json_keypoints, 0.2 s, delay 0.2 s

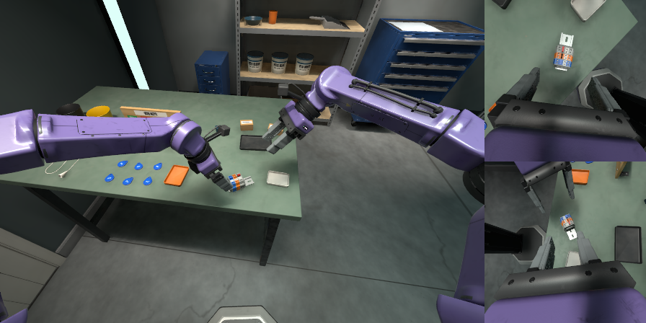R 553 -98 199, -9 63 -77, 99 14 0, 44. L 514 53 106, 16 -36 -92, -92 -40 0, 94. Camera 131 -2 577, 68 -2 -73, -3 -100 0
{"right": {"points": [563.8, -173.9, 291.2, 521.5, -102.1, 199.1, 585.2, -93.4, 199.0]}, "left": {"points": [495.2, 95.6, 215.9, 461.9, 29.9, 105.4, 566.5, 75.2, 105.7]}}

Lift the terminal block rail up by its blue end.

{"right": {"points": [567.9, -165.1, 292.9, 525.5, -95.1, 199.5, 589.1, -85.9, 199.6]}, "left": {"points": [512.3, 70.3, 193.1, 473.5, 14.8, 78.8, 579.2, 57.5, 79.1]}}
